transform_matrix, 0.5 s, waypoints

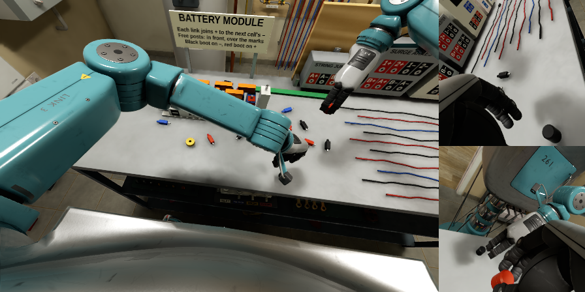R 482 -242 203, -1 0 -100, -78 62 1, 13, tips 16 32 124, 24 61 125, 6 60 125. L 366 -152 77, 0 0 -100, -56 83 0, 35, tips 15 -22 124, 24 -72 125, 7 -72 125. Base. Camera 118 9 538, 51 7 -86, 14 -99 0
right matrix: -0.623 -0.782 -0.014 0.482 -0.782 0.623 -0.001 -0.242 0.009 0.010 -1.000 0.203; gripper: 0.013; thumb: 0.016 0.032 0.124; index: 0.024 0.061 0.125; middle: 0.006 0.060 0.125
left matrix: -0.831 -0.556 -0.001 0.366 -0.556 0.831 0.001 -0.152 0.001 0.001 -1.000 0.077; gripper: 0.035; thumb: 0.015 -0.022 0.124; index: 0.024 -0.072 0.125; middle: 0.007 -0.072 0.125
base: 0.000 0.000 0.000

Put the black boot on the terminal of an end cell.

right matrix: -0.624 -0.782 -0.014 0.482 -0.782 0.624 0.000 -0.242 0.009 0.011 -1.000 0.202; gripper: 0.000; thumb: 0.017 0.046 0.120; index: 0.023 0.056 0.124; middle: 0.005 0.052 0.121
left matrix: -0.868 -0.497 -0.001 0.348 -0.497 0.868 0.001 -0.168 0.001 0.001 -1.000 0.062; thumb: 0.015 -0.021 0.124; middle: 0.007 -0.071 0.125
